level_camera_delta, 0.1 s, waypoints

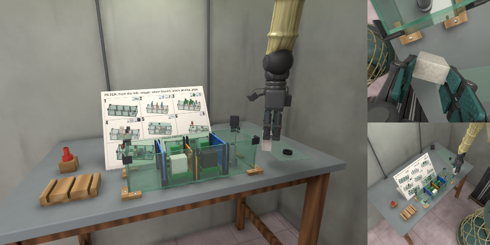R 293 220 635, 0 100 1, 35 -1 94, 49. Base. Camera 341, -1 27 96, 100 3 0

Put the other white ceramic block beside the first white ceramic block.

R497456500500500500491 B500500500
